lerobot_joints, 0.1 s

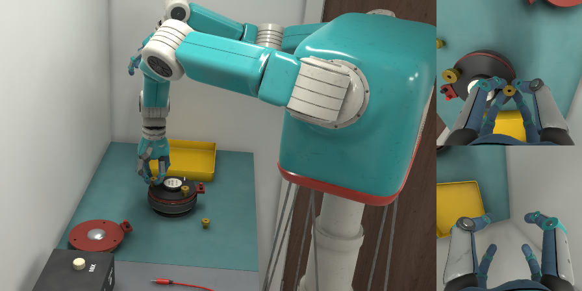R joints 68 21 -34 66 44 -89 65, 646 -120 299, 41 11 -91, 83 -45 32, 70, tips 0 -42 124, 41 0 123, 0 42 123, -42 0 123. L joints 96 14 -128 68 -56 43 119, 490 72 89, 0 0 -100, 44 90 0, 16, tips 0 15 123, 15 0 122, 0 -15 123, -15 0 123. Torso joints 610. Base. Camera -169 1128 801, 37 -82 -44, -90 -44 7
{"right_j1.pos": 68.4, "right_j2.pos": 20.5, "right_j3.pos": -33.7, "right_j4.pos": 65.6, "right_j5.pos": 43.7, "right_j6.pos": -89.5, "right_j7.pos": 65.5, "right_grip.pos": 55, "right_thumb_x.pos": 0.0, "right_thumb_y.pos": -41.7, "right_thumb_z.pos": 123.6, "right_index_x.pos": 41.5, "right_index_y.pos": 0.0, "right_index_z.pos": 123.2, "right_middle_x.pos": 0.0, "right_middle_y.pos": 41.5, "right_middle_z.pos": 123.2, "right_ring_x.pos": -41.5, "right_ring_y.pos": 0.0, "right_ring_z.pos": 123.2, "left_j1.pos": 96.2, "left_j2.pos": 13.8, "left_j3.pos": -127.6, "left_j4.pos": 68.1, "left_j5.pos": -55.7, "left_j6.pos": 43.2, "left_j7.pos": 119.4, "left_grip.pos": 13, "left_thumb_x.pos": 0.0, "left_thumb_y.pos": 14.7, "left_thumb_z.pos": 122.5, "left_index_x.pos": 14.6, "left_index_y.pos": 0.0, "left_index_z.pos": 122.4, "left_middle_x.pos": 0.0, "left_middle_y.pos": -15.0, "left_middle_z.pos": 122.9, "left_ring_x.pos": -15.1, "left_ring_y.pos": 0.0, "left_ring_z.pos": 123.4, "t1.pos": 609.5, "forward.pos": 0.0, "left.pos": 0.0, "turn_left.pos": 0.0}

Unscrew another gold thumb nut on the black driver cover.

{"right_j1.pos": 68.4, "right_j2.pos": 20.5, "right_j3.pos": -33.7, "right_j4.pos": 65.6, "right_j5.pos": 43.7, "right_j6.pos": -89.5, "right_j7.pos": 65.5, "right_grip.pos": 55, "right_thumb_x.pos": 0.0, "right_thumb_y.pos": -41.7, "right_thumb_z.pos": 123.7, "right_index_x.pos": 41.9, "right_index_y.pos": 0.0, "right_index_z.pos": 122.5, "right_middle_x.pos": 0.0, "right_middle_y.pos": 41.9, "right_middle_z.pos": 122.5, "right_ring_x.pos": -41.9, "right_ring_y.pos": 0.0, "right_ring_z.pos": 122.5, "left_j1.pos": 98.2, "left_j2.pos": 12.2, "left_j3.pos": -131.7, "left_j4.pos": 68.4, "left_j5.pos": -49.9, "left_j6.pos": 40.6, "left_j7.pos": 144.0, "left_grip.pos": 1, "left_thumb_x.pos": 0.0, "left_thumb_y.pos": 7.7, "left_thumb_z.pos": 119.5, "left_index_x.pos": 4.6, "left_index_y.pos": 0.0, "left_index_z.pos": 117.4, "left_middle_x.pos": 0.0, "left_middle_y.pos": -4.0, "left_middle_z.pos": 117.8, "left_ring_x.pos": -3.2, "left_ring_y.pos": 0.0, "left_ring_z.pos": 117.4, "t1.pos": 609.5, "forward.pos": 0.0, "left.pos": 0.0, "turn_left.pos": 0.0}
